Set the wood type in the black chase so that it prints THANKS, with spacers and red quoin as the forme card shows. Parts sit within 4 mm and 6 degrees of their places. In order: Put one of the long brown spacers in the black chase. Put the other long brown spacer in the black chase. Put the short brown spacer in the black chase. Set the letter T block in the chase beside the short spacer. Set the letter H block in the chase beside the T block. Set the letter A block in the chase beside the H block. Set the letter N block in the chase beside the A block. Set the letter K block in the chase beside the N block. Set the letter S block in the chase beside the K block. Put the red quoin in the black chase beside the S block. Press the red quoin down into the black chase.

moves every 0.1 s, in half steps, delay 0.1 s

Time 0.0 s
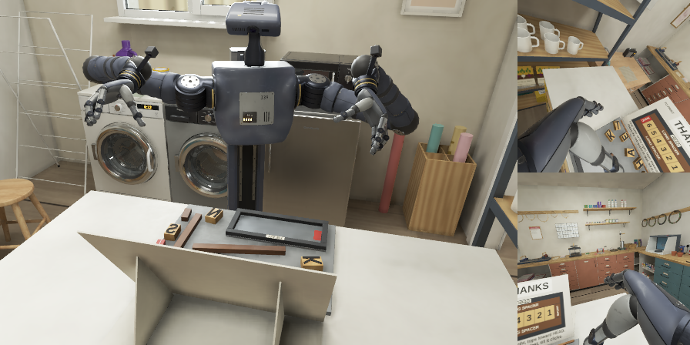C527 R420569464534564431431467435096t515488623i521606624m504606625r487607622l472604602e366562571 L566573464435548441424460551096t515512623i521394624m504394625r487393622l472396602e628591543

hold
R500496500 L500496500
R500484500e500484500 L500484500e500484500
R500468500e500466500 L500468500e500468500
R500454500e500458500 L500454502e500456498
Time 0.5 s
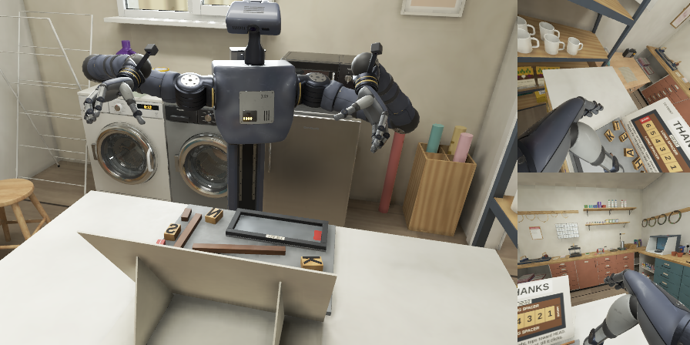C527 R420567464534564431431467435096t515488623i521606624m504606625r487607622l472604602e366561571 L566571464435548441424460551096t515512623i521394624m504394625r487393622l472396602e628590543

R500454502e500464498 L500454502e498458496
R500456502e500464498 L500456500e498460496
R500460500e500460500 L500460498e500460500
R500460500e500458500 L500460500e500460500
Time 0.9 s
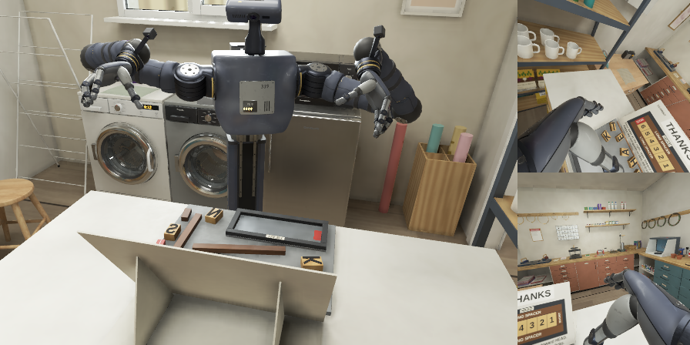C527 R420557464534564431431467436096t515488623i521606624m504606625r487607622l472604602e366552571 L566561464435548441424460551096t515512623i521394624m504394625r487393622l472396602e628580542

R500456500e500458500 L500458500e500458500
R500458500e500458500 L500458500e500458500
R500462500e500458500 L500460500e500460502
R500468500e500456504 L500468500e503462506
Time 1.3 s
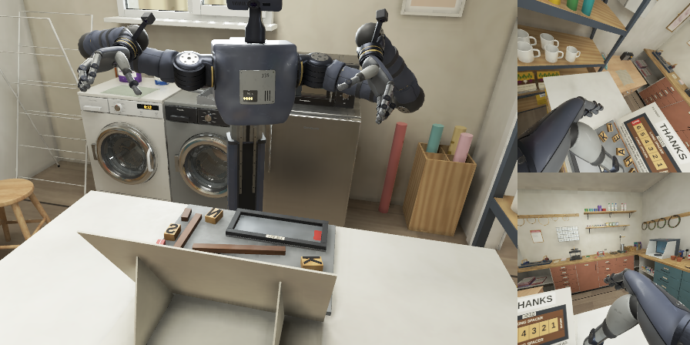C527 R419548464534564431431467435096t515488623i521606624m504606625r487607622l472604602e366543571 L566552464435548441424460551096t515512623i521394624m504394625r487393622l472396602e628571542

R500480500e500468504 L500482500e503474508
Le502492504
hold
L500498500
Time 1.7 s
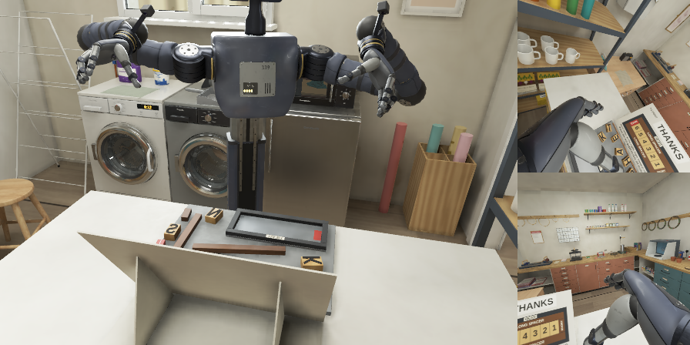C527 R420545464534564431431467435096t515488623i521606624m504606625r487607622l472604602e366537571 L566549464435548441424460551096t515512623i521394624m504394625r487393622l472396602e628566543

hold
hold
B504500495
B516500481
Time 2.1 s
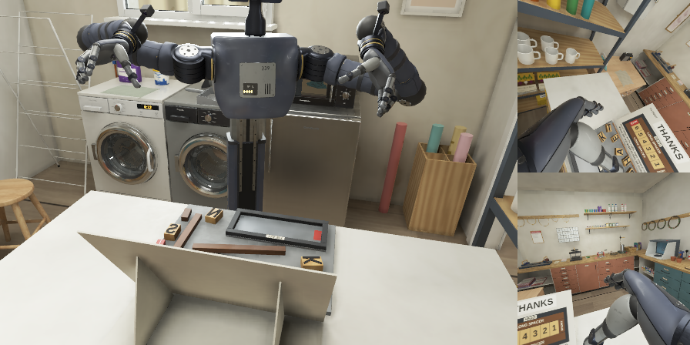C527 R419544464534564431431467436096t515488623i521606624m504606625r487607622l472604602e366538571 L566548464435548441424460551096t515512623i521394624m504394625r487393622l472396602e628566543

B529499465
R499506488 B535499459
L496506484 B529499466
B515500483
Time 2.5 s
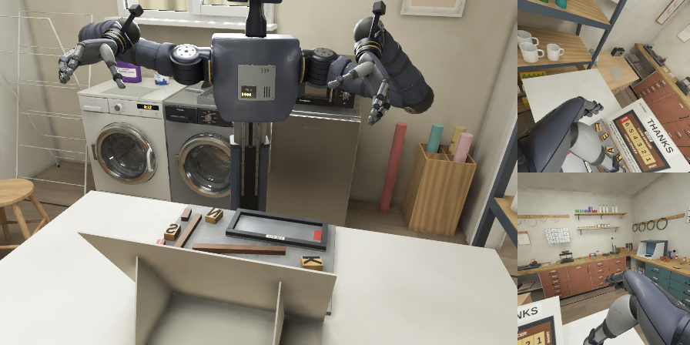C527 R409545460527565428425468442096t515488623i521606624m504606625r487607622l472604602e366537573 L555549446430548447429460558096t515512623i521394624m504394625r487393622l472396602e625566522

R501492514 L501492516
hold
hold
hold
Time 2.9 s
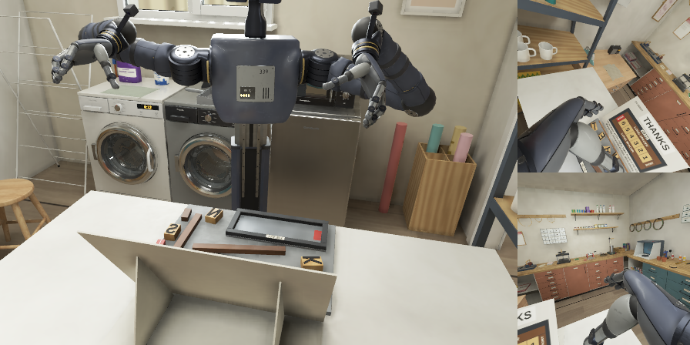C527 R407544462526564428424467444096t515488623i521606624m504606625r487607622l472604602e366538573 L553548445429548448430460559096t515512623i521394624m504394625r487393622l472396602e623566514

hold
hold
R501498504 L501498504
hold
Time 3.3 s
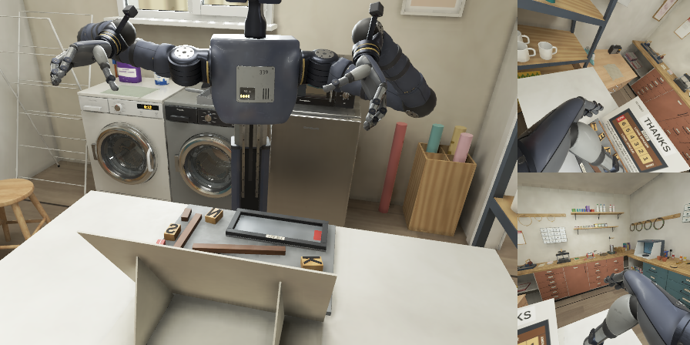C527 R407545459526565428424468444096t515488623i521606624m504606625r487607622l472604602e366538572 L553549442429548449430460559096t515512623i521394624m504394625r487393622l472396602e623566515

hold
hold
Li499500500m500505500r500501500
Li497500500m500529496r500518501l500505503
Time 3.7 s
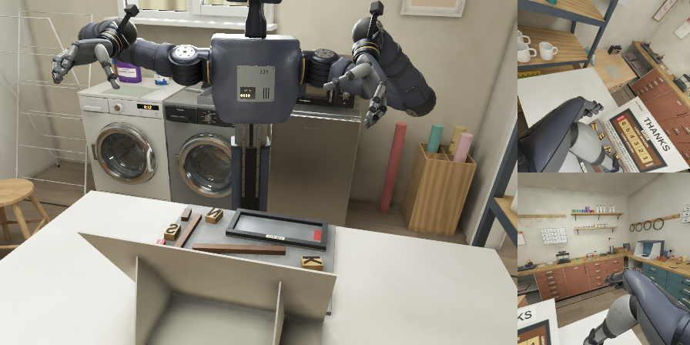C527 R407544460526564428424467444096t515488623i521606624m504606625r487607622l472604602e366538572 L553548443429548449430460559096t515512623i521394624m504394625r487393622l472396602e624566515

Li496500500m501553477r501547490l503533506
Li495500500m502551460r502562461l507560489
Lm502529456r502542450l507556459
Lr501515459l502527455
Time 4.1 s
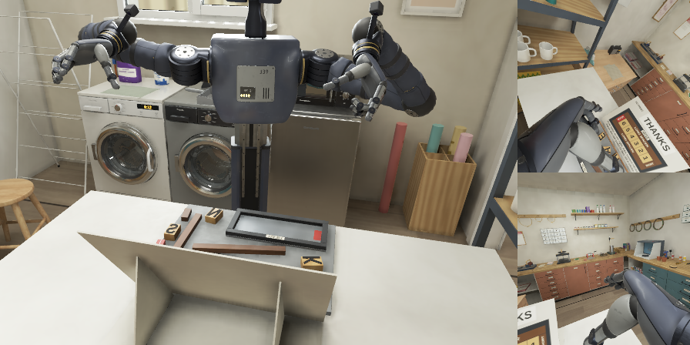C527 R407544460526564428424467444096t515488623i521606624m504606625r487607622l472604602e366538572 L553548444429548449430460559074t515512623i516395624m505452593r489454596l477447600e624566515

Lm500501490r501502482l501504474
Lm500501497
Lr500500498l501500498
hold
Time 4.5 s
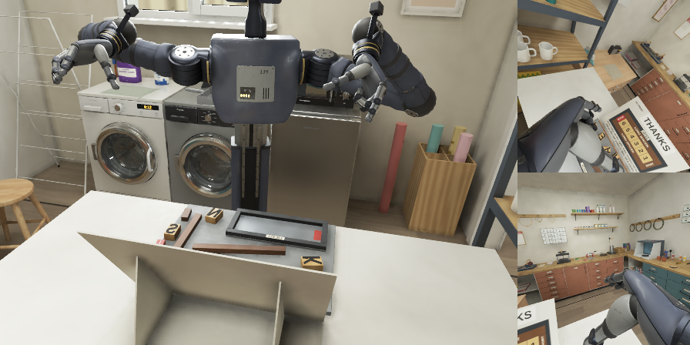C527 R407544460526564428424467444096t515488623i521606624m504606625r487607622l472604602e366538572 L553548443429548449430460559072t515512623i515395624m506456575r490460567l479462563e624566515

Ll500500498
Ll500500498
hold
Ll500500498
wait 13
L484524499499508496500t500497501i500508502
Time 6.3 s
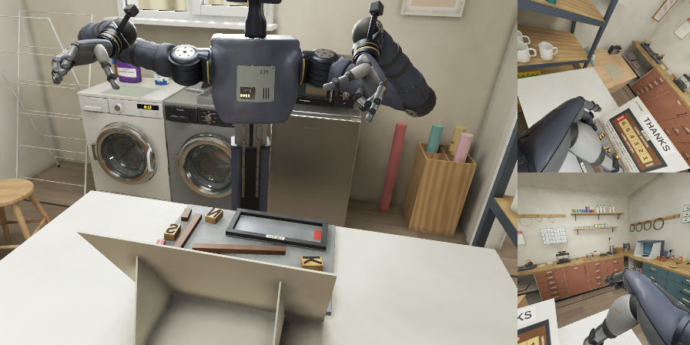C527 R407544460526564428424467444096t515488623i521606624m504606625r487607622l472604602e366538572 L553548443429548449430460559072t515512623i515395624m506457574r490460566l478461559e624566515

L467552497496516491500t500489502i500517502
L454572496495522487500t500489501i500516501
L448582495495526485500t500488500i500511500
L444588496494528483500t500490500i500510500
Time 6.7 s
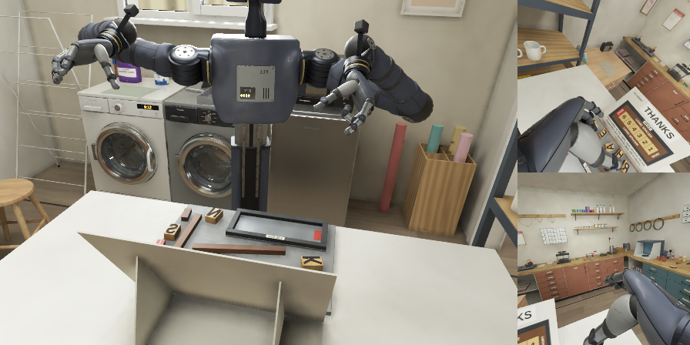C527 R407544460526564428424467444096t515488623i521606624m504606625r487607622l472604602e366538572 L546560443427552457435467569052t515501625i515412626m506457574r490460566l478461559e623571515

L442588496494528483500t500489500i500512500
L442586496494528483500t500488500i500511500e483534496
L444586496494526483500t500490500i500505500e482530494
L444588496492526483500t500490500i500504500
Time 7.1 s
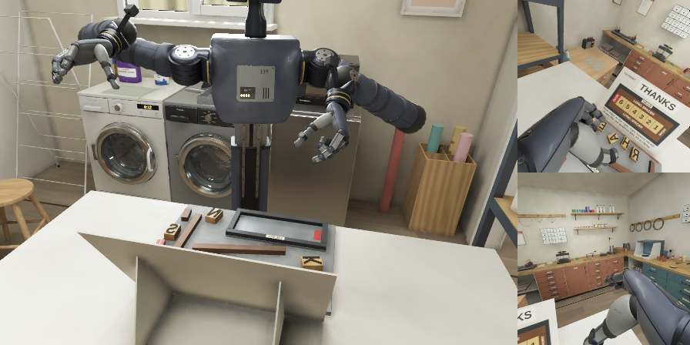C527 R407544460526564428424467444096t515488623i521606624m504606625r487607622l472604602e366537572 L533580442426561470448478582032t515487625i515425626m506457574r490460566l478461559e619579514

L442588496495528485500t500499500i500506499
L442586496495528485500t501485497i502520495m500500498r500500498l501499498
L442586496494526483500t500499500i500502500m500499500r501500500l501500500
L442588496492526483500t501486497i501508498m500500499r500500499l501500499e468528486
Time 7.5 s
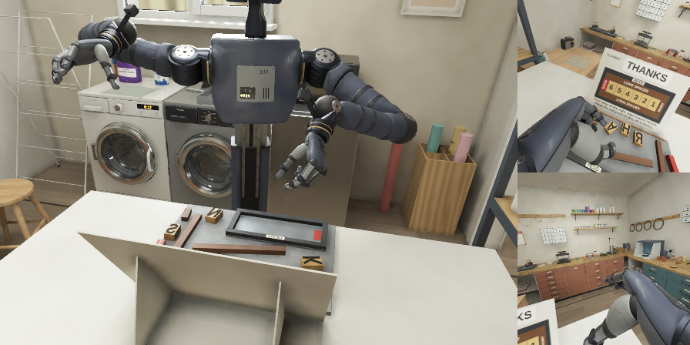C527 R407544460526564428424467444096t515488623i521606624m504606625r487607622l472604602e366538572 L520600442429569482464487593014t516476624i516438623m506457573r490460565l479461558e613587512

L442586496492528483500t499503501i499490502m500500501r500500501l500500501
L444588496494528483500m500500501
L442586496494526483500
L442584498495526485500
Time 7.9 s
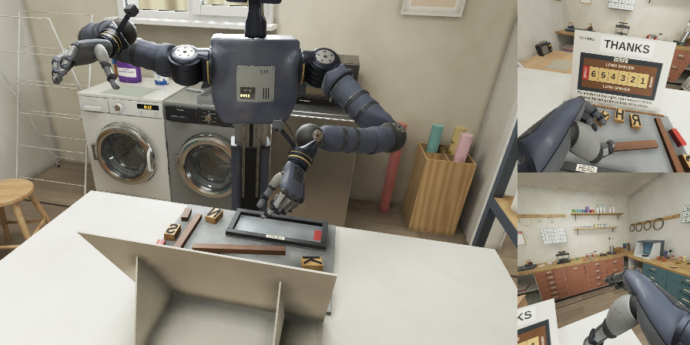C527 R407544460526564428424467444096t515488623i521606624m504606625r487607622l472604602e366538572 L508619441436577493484495598019t515477624i515429625m506457574r490460566l479461559e606593509

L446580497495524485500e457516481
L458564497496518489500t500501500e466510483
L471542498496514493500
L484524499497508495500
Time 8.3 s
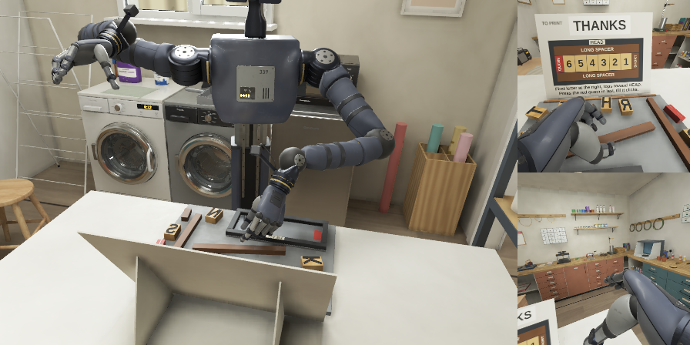C527 R407545460526564428424467444096t515488623i521606624m504606625r487607622l472604602e366538572 L497635441444583501500499600021t515478624i515428625m506456574r490460566l479461559e596597505

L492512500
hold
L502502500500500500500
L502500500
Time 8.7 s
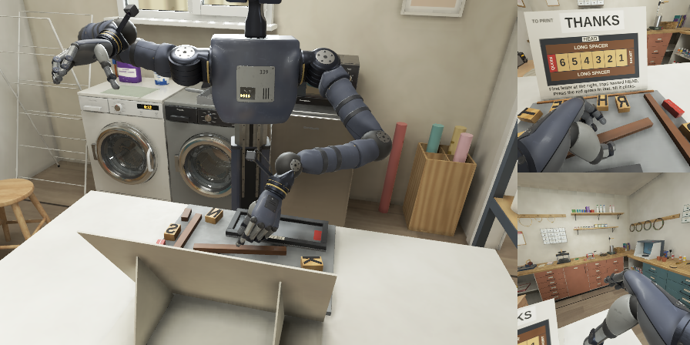C527 R407544460526564428424467444096t515488623i521606624m504606625r487607622l472604602e366538572 L496638441445584501502500600021t515479624i515428625m506456574r490460566l479461559e594598504

hold
hold
L492494500501510496500
L482488500500522490500
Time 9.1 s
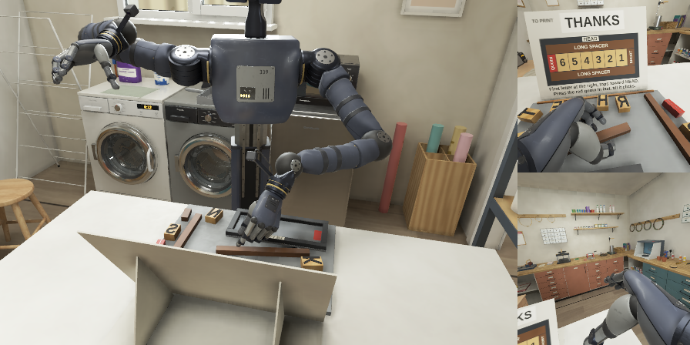C527 R407544460526564428424467444096t515488623i521606624m504606625r487607622l472604602e366538572 L496638441446584502503500600021t515479624i515428625m506456574r490460566l479461559e594598504

L475486499497528488500
L472488502495532487500
L470488502493534485500
L470490502491536486500
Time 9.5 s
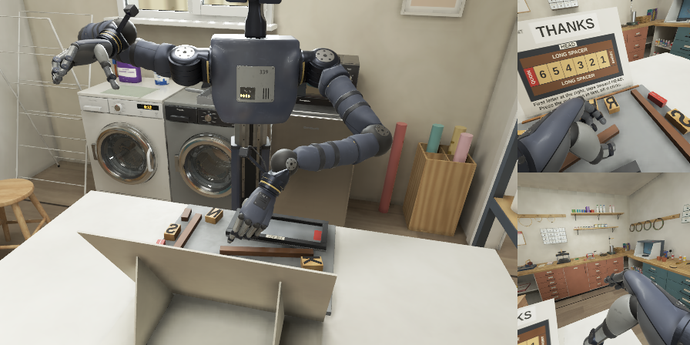C527 R407544460526564428424467444096t515488623i521606624m504606625r487607622l472604602e366538572 L490635441455589510525501597021t515479624i515428625m506456574r490460566l479461559e591592498

L470492502491536488500
L470492502493534487500e471464471
L470492502493534485500
L470492502491536486500
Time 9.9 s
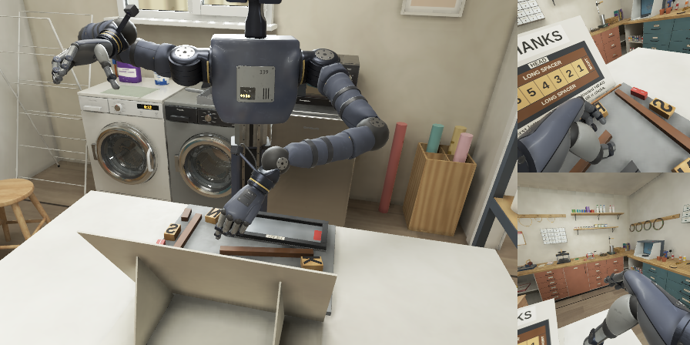C527 R407544460526564428424467444096t515488623i521606624m504606625r487607622l472604602e366538572 L484634442468594515550503587021t515479624i515428625m506456574r490460566l479461559e585585492

L470494502491536488500
L470494502493534487500
L470494504491534488500
L470498504491534488500
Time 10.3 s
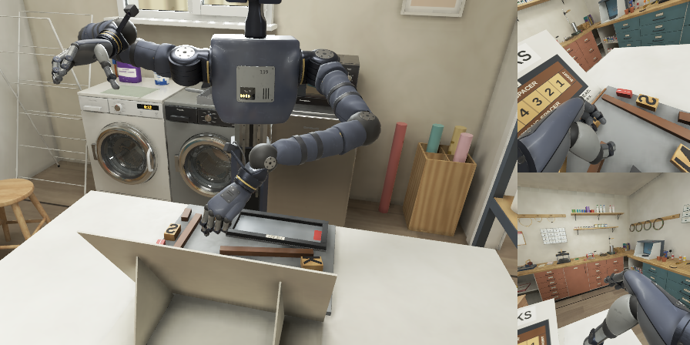C527 R407544460526564428424467444096t515488623i521606624m504606625r487607622l472604602e366538572 L478633443482597516571501570021t515479624i515428625m506456574r490460566l479461559e577579487

L470500504488534490500
L471500506484536493500
L471502506485536495500
L472504504485534495500
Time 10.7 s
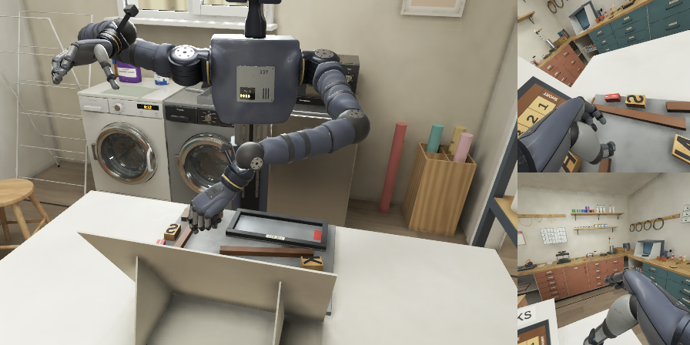C527 R407545460526564428424467444096t515488623i521606624m504606625r487607622l472604602e366538572 L472633443493599509587502549021t515479624i515428625m506456574r490460566l479461559e569577485

L473504506485534495500
L473504506485534497500e471498498
L473506506485534497500e469498498
L473506506485536495500
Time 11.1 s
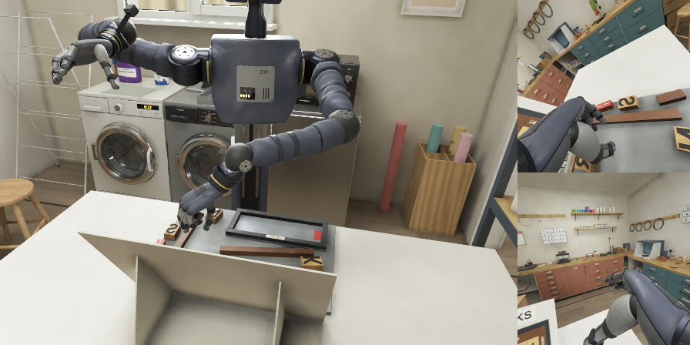C527 R407544460526564428424467444096t515488623i521606624m504606625r487607622l472604602e366538572 L466634444497600499597503524021t515479624i515428625m506456574r490460566l479461559e562578485

L471506506485536495500
L473508506485534495500
L475510505483534497500
L477508505485532499500
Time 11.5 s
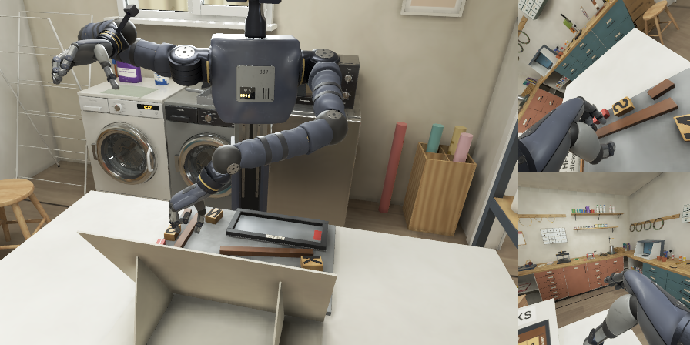C527 R407544460526564428424467444096t515488623i521606624m504606625r487607622l472604602e366538572 L460635445499599488600501498021t515479624i515428625m506456574r490460566l479461559e554578485

L480506504488526501500
L486506503492520502500
L492504502494512501500
L496502501
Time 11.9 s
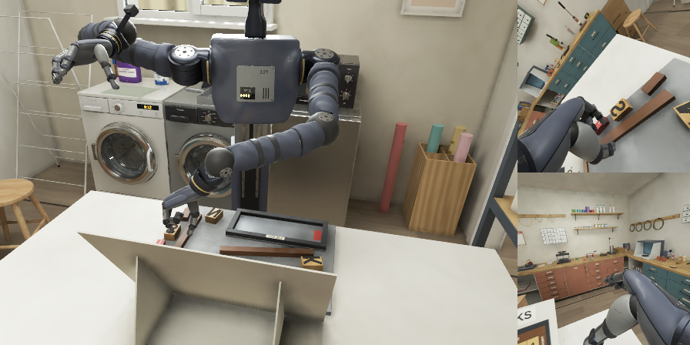C527 R407544460526564428424467444096t515488623i521606624m504606625r487607622l472604602e366538572 L456637445496598481598500480021t515479624i515428625m506456574r490460566l479461559e549580486

hold
hold
hold
L500518500t500497500i500502500
L502538500t501490498i501508498m500500498r500500498l500500499
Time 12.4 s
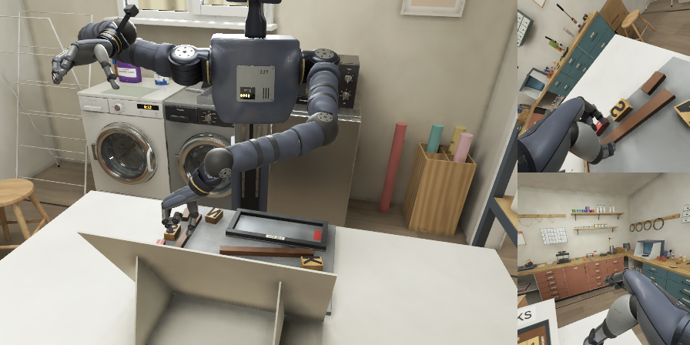C527 R407544460526564428424467444096t515488623i521606624m504606625r487607622l472604602e366538572 L455637445496598480598500479021t515479624i515428625m506456574r490460566l479461559e548580486

L502544502t500496499i500503499m499500500r500500499l501500500
L502538502t500502500i500499500m500500501r500500501l500500501
L500522500i499496501r500500501l500500501
hold
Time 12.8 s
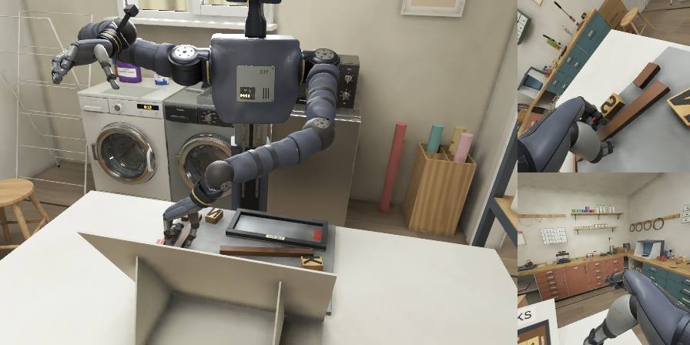C527 R407544460526564428424467444096t515488623i521606624m504606625r487607622l472604602e366538572 L456646445496598480598500479016t515475624i516431624m506457574r490460566l479461560e547585488

L502504500t500500501
Lt500495500i500504500m500500499r500500499l501500499
Lt501490498i501509498m500500497r500500497l501500497
L502500498t502483496i502516496
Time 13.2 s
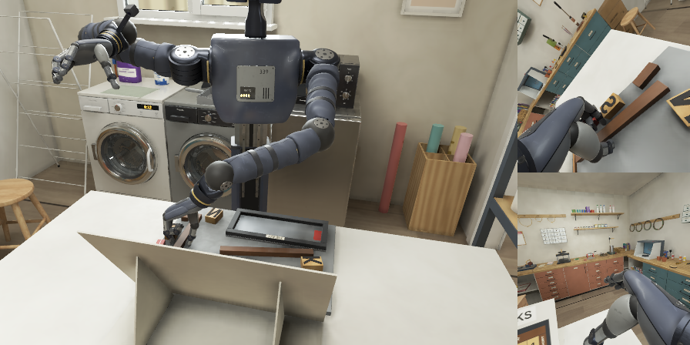C527 R407544460526564428424467444096t515488623i521606624m504606625r487607622l472604602e366538572 L456646446496598480598500479015t515475624i515432625m506457574r490460566l479461559e547585488

L500494498t502483495i502513496m500500497r500500497l501500497e503490495
Li501511497m500500497r500500497l501500497
Lt500494499i500506499m500500497r500500497
Lt500499500i500503500m500500497r500500497l500500498
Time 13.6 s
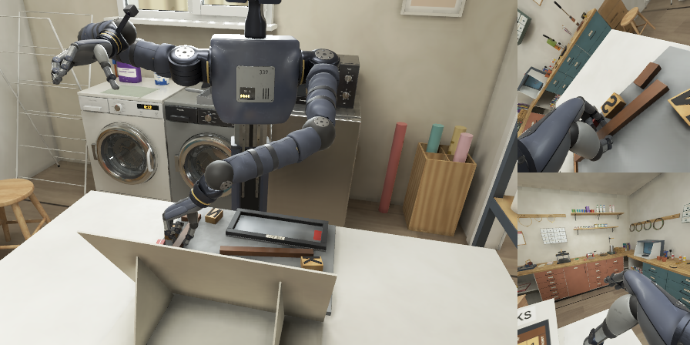C527 R407545460526564428424468444096t515488623i521606624m504606625r487607622l472604602e366538572 L455645445496598480598500479006t516468623i516438624m507457569r490460561l479461555e547584487

L502500502t500498500m500500497r500500497l500500498
Lt500495499i501505499m500500497l500499498
L500500500m500500497r500499498
Lm500499498l500499499
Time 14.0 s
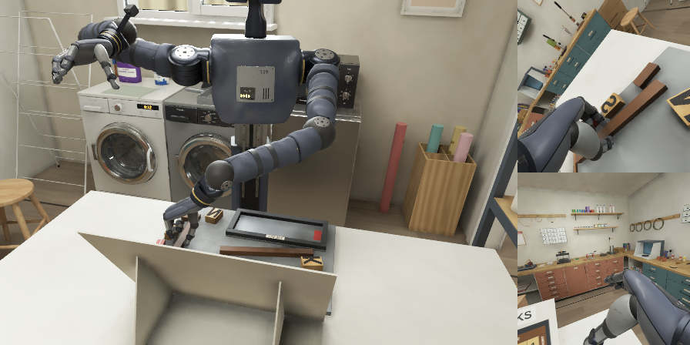C527 R407544460526564428424467444096t515488623i521606624m504606625r487607622l472604602e366538572 L456645445496598480598500479007t515469624i516437624m507456566r490460558l479460553e547584487

Lr499499499l500499499
Lm500499499r499499499
Lr500498499l500499500
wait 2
Lt500497499i500503499
Lt501500500i500501500r500501500
L500498500t500502500i500498500
Lt500503500i500497500
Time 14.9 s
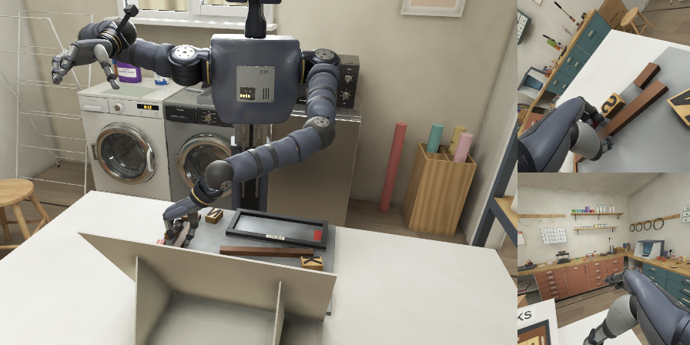C527 R407544460526564428424467444096t515488623i521606624m504606625r487607622l472604602e366538572 L456645445496598480598500479008t515469624i515437625m507455564r490457557l478459552e547584487

Lt500504500i500496500
Lt500506500i500495500m500501503r500501502l500501501
Lt500506501i500495501m500501506r500501504l500500503
Li500496501m500501507l500502505
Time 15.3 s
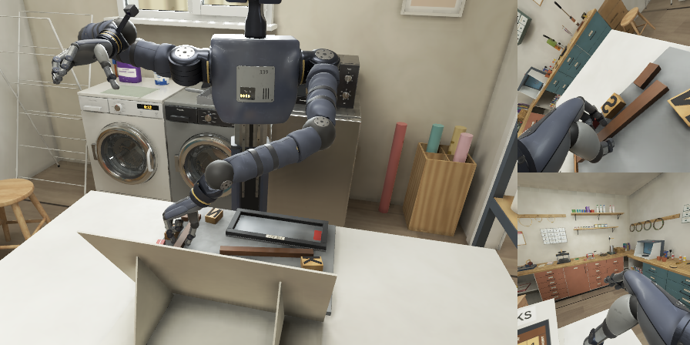C527 R407544460526564428424467444096t515488623i521606624m504606625r487607622l472604602e366538572 L456645445496598480598500479015t515474624i516433625m507456564r490458557l478459552e547584487

Lm499500506l500501503
Lt500501500i500498500m499500504r500500502
Lm500500502l501500502
Lm500500502r500500502
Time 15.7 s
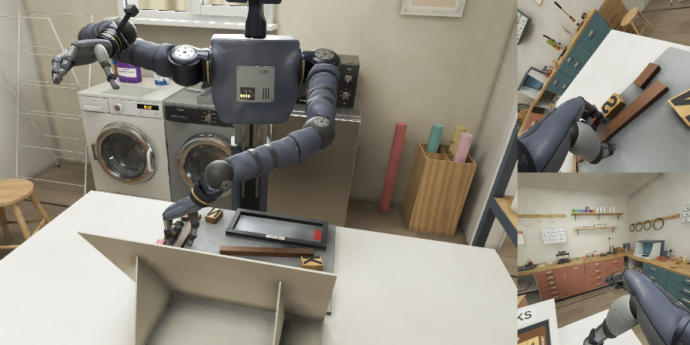C527 R407544460526564428424467444096t515488623i521606624m504606625r487607622l472604602e366538572 L456645445496598480598500479021t515478624i516428626m506457573r490459562l478460556e547584487

Lr500500502
Lr500500502l500500502
L500490500r500500502
L500472500
L500464500r500501502
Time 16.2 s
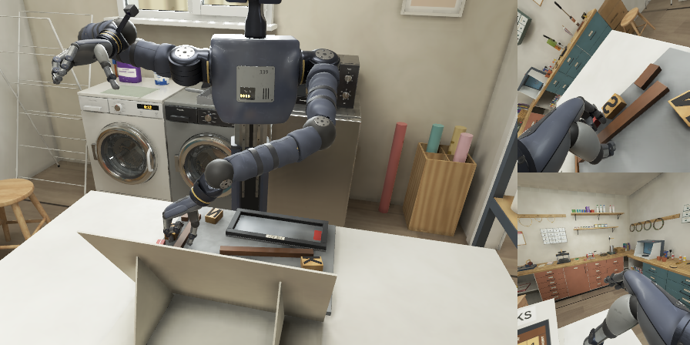C527 R407544460526564428424467444096t515488623i521606624m504606625r487607622l472604602e366538572 L456643445496598480598500479021t515478624i516427625m506457574r490459565l479460559e547583487

L500470502
L500480502
L500486500
hold
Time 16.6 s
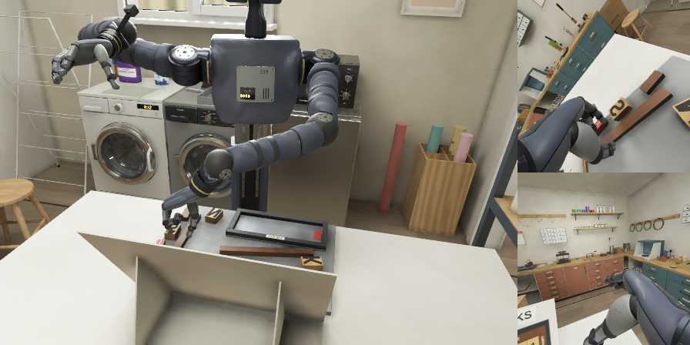C527 R407544460526564428424467444096t515488623i521606624m504606625r487607622l472604602e366538572 L456638445496598480598500479021t515478624i516427625m506457574r491460566l479460559e549580486

hold
L500500500
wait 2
L500518500t500497500i500503500
L500534500t500492499i500508499m500500499r499499498l500500499
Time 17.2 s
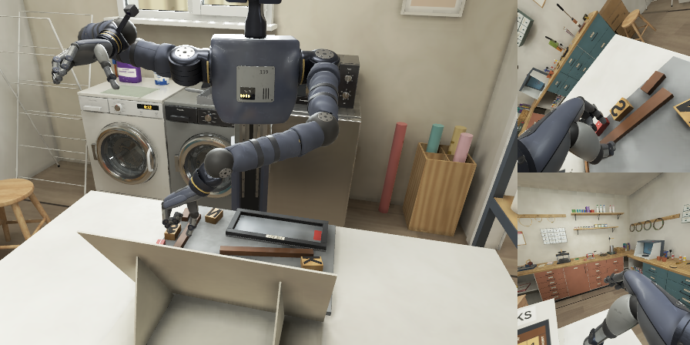C527 R407544460526564428424467444096t515488623i521606624m504606625r487607622l472604602e366538572 L456637445496598480598500479021t515478624i516427625m506457574r491460566l479460559e549580486

L500542500t500497500i500503500m500499500r499500500l500501500
L500536500t500501500i499499500m500500501
L500522500500498500500m500500501r500500501
hold
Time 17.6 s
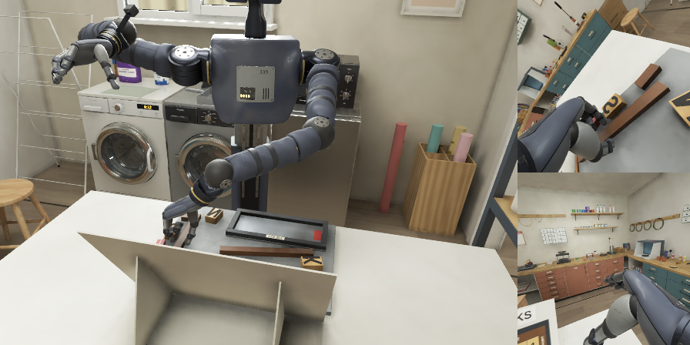C527 R407544460526564428424467444096t515488623i521606624m504606625r487607622l472604602e366538572 L455645445496598480598500479016t515474624i516431625m506456574r490460566l478461559e547584488

L502502500t500502500
hold
Lt500497500i500503500
L502498500t500496500i500504500
L502496500i500505500
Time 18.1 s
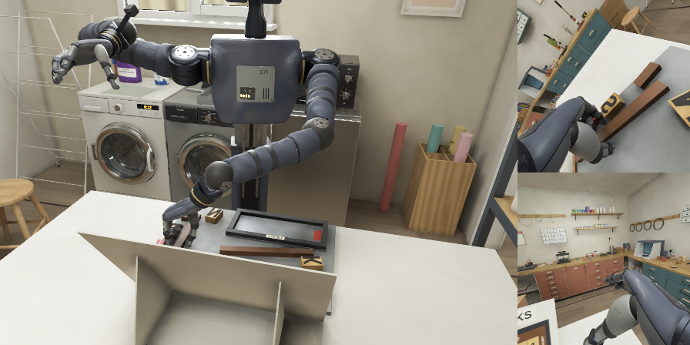C527 R407544460526564428424467444096t515488623i521606624m504606625r487607622l472604602e366538572 L455646445496598480598500480017t515476624i515430625m506457574r490460566l478461560e547585488

L500496498t500496500i500505500
Li500505500
Lt500497500i500505500
Lt500497500i501505500
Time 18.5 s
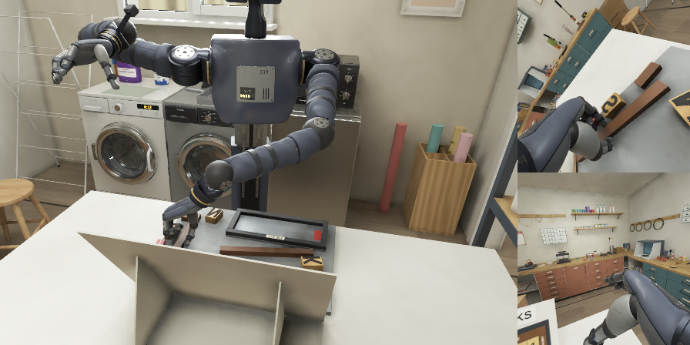C527 R407544460526564428424467444096t515488623i521606624m504606625r487607622l472604602e366538572 L455645445496598480598500480009t515471624i515436625m506457574r490460566l478461560e547584488

Lt500498499i500503499
L502492502t500492498i501509497m500500498r500500498l501499498
L504468501500498500500t501485496i502515495m500500497r500500497
L513444501500492500500t502483495i503515494m500500497r500500497l501499497e529464484
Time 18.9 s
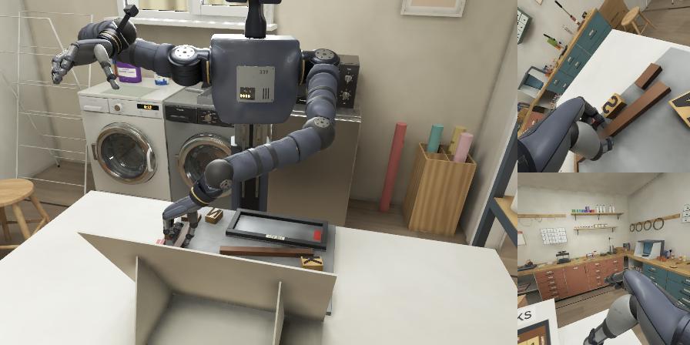C527 R407545460526564428424467444096t515488623i521606624m504606625r487607622l472604602e366538572 L456644445496598480598500480007t515470624i515439625m506456573r490460565l479461558e547584488

L530450506500480500500t502483495i503516495m500500497r500500497
L550472512500468500500i503516494m500500497r500500497l500500498
L558486514500462500500t502483495m500500497r500500497l500500498
L558490512500462502500m500500497r500500497l500500498
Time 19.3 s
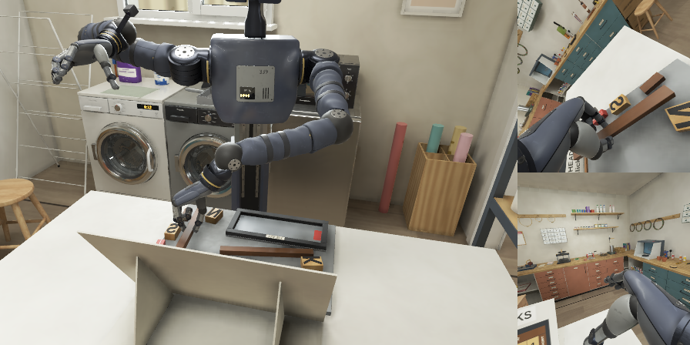C527 R407545460526564428424467444096t515488623i521606624m504606625r487607622l472604602e366538572 L463635447500598479600500498006t515469624i516440625m506456569r490460561l479460555e558578485

L556490513502462502500
L556492513502462500500m500500497r500499497l500499498
L556492513502462500500
L558494512502460500500m500500497l500499498
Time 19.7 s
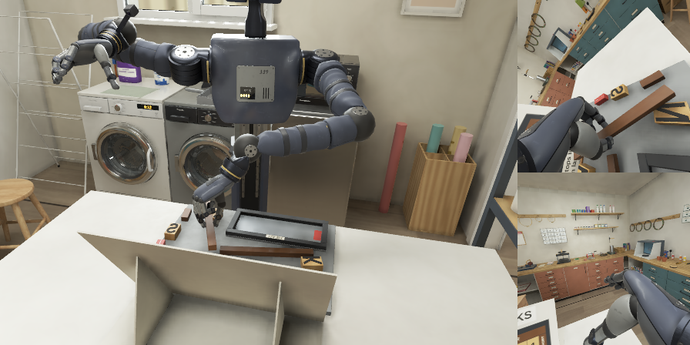C527 R407544460526564428424467444096t515488623i521606624m504606625r487607622l472604602e366538572 L476633449505598480597501526006t515469624i516440625m506456566r490460558l478459553e572575485

L558496512500460500500r500499499
L556498513500462500500
L556500513502462500500m500499499r500499499l500499499e538506514
L556502513502462500500
